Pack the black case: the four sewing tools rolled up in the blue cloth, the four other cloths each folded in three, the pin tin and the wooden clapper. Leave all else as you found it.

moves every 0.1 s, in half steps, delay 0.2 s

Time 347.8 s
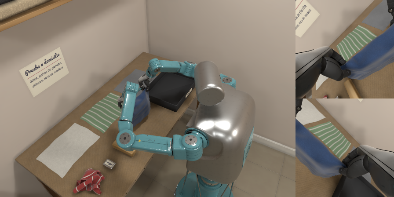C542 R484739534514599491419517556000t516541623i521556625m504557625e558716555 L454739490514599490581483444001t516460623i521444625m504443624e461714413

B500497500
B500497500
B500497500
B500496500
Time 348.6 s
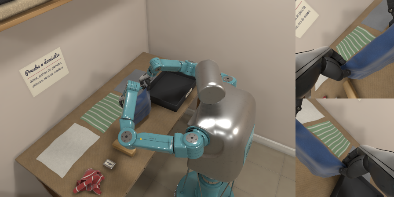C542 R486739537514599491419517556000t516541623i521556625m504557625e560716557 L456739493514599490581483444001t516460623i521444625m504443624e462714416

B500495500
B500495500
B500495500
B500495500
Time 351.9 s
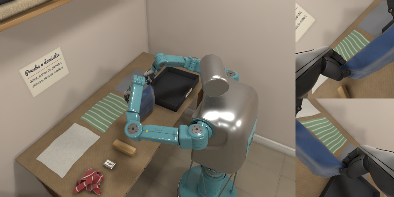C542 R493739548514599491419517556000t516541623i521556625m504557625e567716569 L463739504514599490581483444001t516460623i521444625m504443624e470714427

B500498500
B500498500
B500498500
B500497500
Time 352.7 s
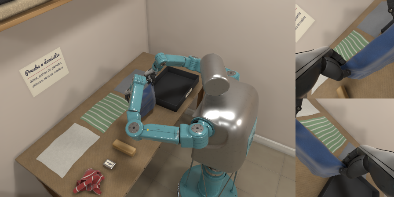C542 R494739549514599491419517556000t516541623i521556625m504557625e568716570 L464739506514599490581483444001t516460623i521444625m504443624e471714429

B500496500
R500498500 B500496500
B500496500
B500495500
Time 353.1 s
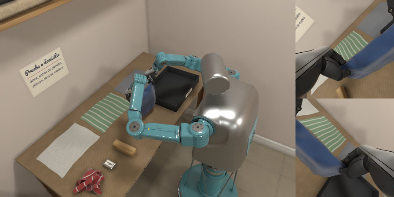C542 R495739551514599491419517556000t516541623i521556625m504557625e569716572 L465739507514599490581483444001t516460623i521444625m504443624e472715430

B500495500
B500495500
B500495500
B500494500
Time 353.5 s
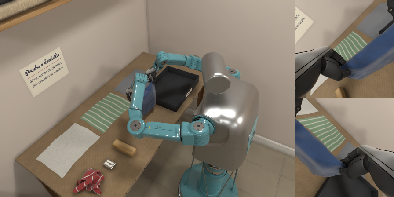C542 R496739553514599491419517556000t516541623i521556625m504557625e570716573 L466739509514599490581483444001t516460623i521444625m504443624e473714432

B500494500
B500495500
B500495500
B501495500
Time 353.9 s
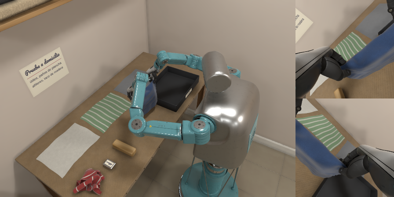C542 R498739555514599491419517556000t516541623i521556625m504557625e571716575 L468739511514599490581483444001t516460623i521444625m504443624e474714434

B501495500
B500495500
B500494500
B500494500
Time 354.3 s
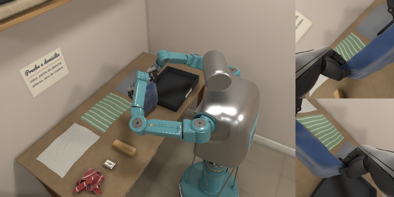C542 R498739557514599491419517556000t516541623i521556625m504557625e572716577 L468739513514599490581483444001t516460623i521444625m504443624e475714436

B500495500
B500496500
B500496500
B500496500
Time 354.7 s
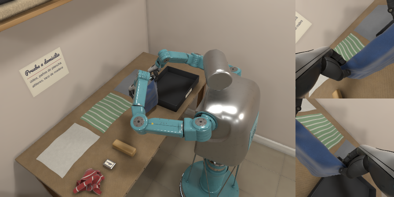C542 R500739559514599490419517556000t516541623i521556625m504557625e574716579 L470739515514599490581483444001t516460623i521444625m504443624e477714438

B500496500
B500496500
B500496500
B500496500
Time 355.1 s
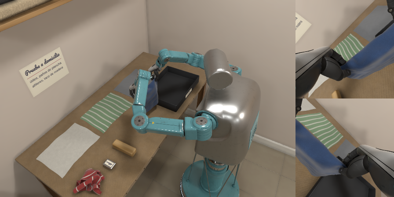C542 R501739560514599491419517556000t516541623i521556625m504557625e575716581 L471739516514599490581483444001t516460623i521444625m504443624e478714439

B500497500
B500497500
hold
B500498500
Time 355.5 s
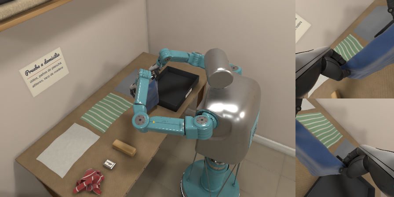C542 R502739561514599491419517556000t516541623i521556625m504557625e576716582 L472739518514599490581483444001t516460623i521444625m504443624e479714441

hold
B500499500
hold
B500499500
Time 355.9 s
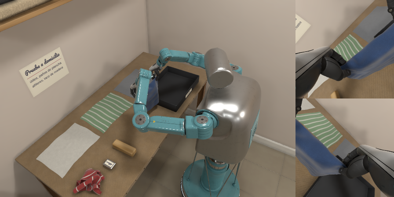C542 R502739562514599491419517556000t516541623i521556625m504557625e576716583 L472739518514599490581483444001t516460623i521444625m504443624e479714441

hold
hold
hold
B501499500
B501498500
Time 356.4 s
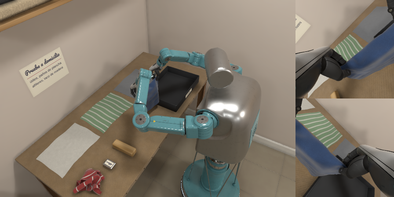C542 R502739562514599491419517556000t516541623i521556625m504557625e576716583 L472739519514599490581483444001t516460623i521444625m504443624e479714442

hold
B500498500
B500497500
B500497500
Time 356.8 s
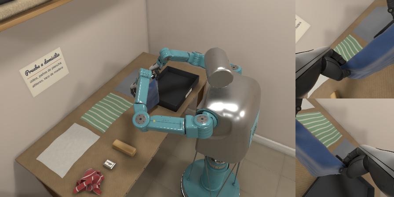C542 R502739563514599490419517556000t516541623i521556625m504557625e576716584 L472739519514599490581483444001t516460623i521444625m504443624e479715442

B500497500
B500497500
B500496500
B500496500
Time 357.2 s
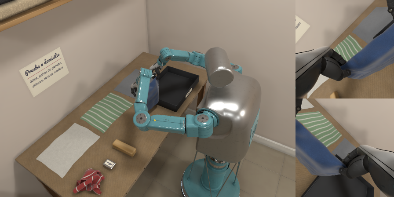C542 R503739564514599491419517556000t516541623i521556625m504557625e577716585 L473739520514599490581483444001t516460623i521444625m504443624e480714443

B500496500
B500495500
B500495500
B500495500
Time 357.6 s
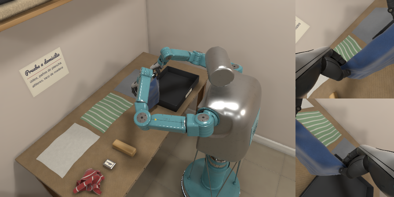C542 R504739565514599491419517556000t516541623i521556625m504557625e578716586 L474739522514599490581483444001t516460623i521444625m504443624e481714445

B500495500
B500495500
B500495500
B500495500
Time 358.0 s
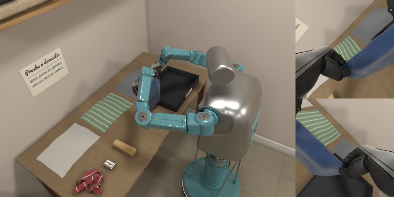C542 R505739567514599491419517556000t516541623i521556625m504557625e579716588 L475739523514599490581483444001t516460623i521444625m504443624e482714446

B500495500
B500494500
B501494500
B501495500
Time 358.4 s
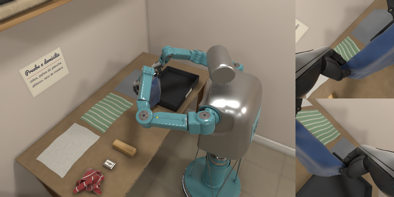C542 R507739569514599491419517556000t516541623i521556625m504557625e581716590 L477739525514599490581483444001t516460623i521444625m504443624e483714448

B500495500
B500495500
B500495500
B500495500
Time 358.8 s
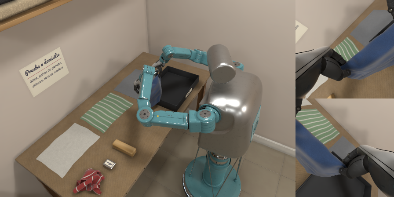C542 R508739571514599491419517556000t516541623i521556625m504557625e582716592 L478739527514599490581483444001t516460623i521444625m504443624e485715450

B500495500
B500495500
B500495500
B500496500
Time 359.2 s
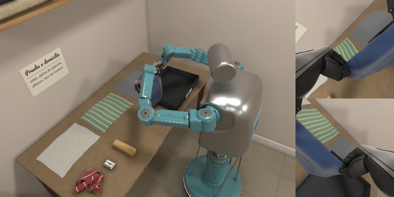C542 R509739573514599491419517556000t516541623i521556625m504557625e583716594 L479739529514599490581483444001t516460623i521444625m504443624e486714452

B500496500
B500497500
B500497500
B500497500
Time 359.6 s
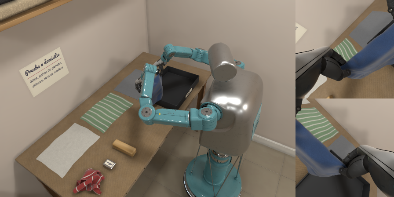C542 R510739574514599491419517556000t516541623i521556625m504557625e584716595 L480739531514599490581483444001t516460623i521444625m504443624e487714454

B500497500
B500498500
B500498500
hold
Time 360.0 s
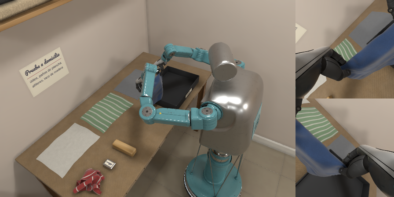C542 R511739575514599491419517556000t516541623i521556625m504557625e585716596 L481739532514599490581483444001t516460623i521444625m504443624e488714455

B500499500
hold
B500499500
hold
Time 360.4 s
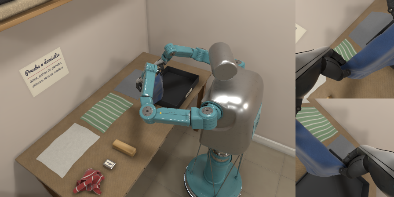C542 R511739576514599491419517556000t516541623i521556625m504557625e585716597 L481739532514599490581483444001t516460623i521444625m504443624e488714455

hold
hold
B501499500
B501498500
B500498500
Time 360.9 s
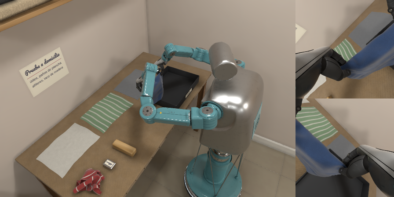C542 R511739576514599491419517556000t516541623i521556625m504557625e585716597 L481739533514599490581483444001t516460623i521444625m504443624e488714456

B500498500
B500497500
B500497500
B500497500
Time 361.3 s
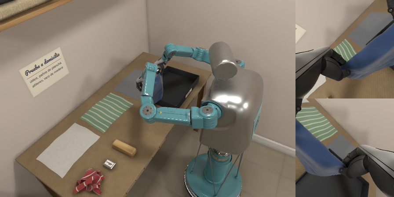C542 R512739577514599491419517556000t516541623i521556625m504557625e586716598 L482739533514599490581483444001t516460623i521444625m504443624e489715456

B500497500
B500496500
B500496500
B500495500
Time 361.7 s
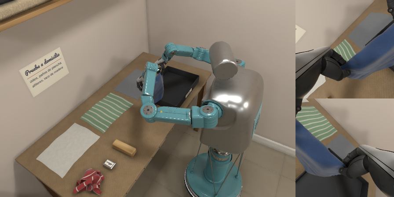C542 R512739578514599491419517556000t516541623i521556625m504557625e586716599 L482739534514599490581483444001t516460623i521444625m504443624e489714457

B500495500
B500495500
B500496500
B500495500
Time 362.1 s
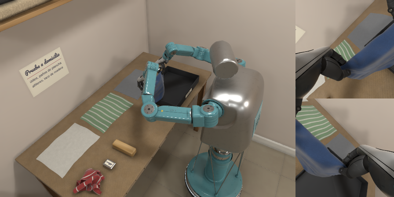C542 R514739580514599491419517556000t516541623i521556625m504557625e588716601 L484739536514599490581483444001t516460623i521444625m504443624e490714459

B500495500
B500495500
B501495500
B501494500
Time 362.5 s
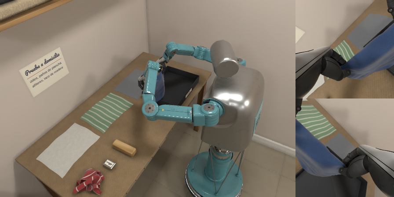C542 R515739582514599491419517556000t516541623i521556625m504557625e589716602 L485739538514599490581483444001t516460623i521444625m504443624e492714461

B500494500
B500495500
B500495500
B500495500
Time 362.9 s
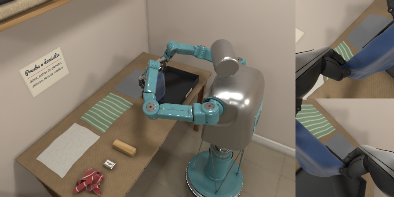C542 R516739584514599491419517556000t516541623i521556625m504557625e590716604 L486739540514599490581483444001t516460623i521444625m504443624e493715463

B500495500
B500495500
B500495500
B500495500
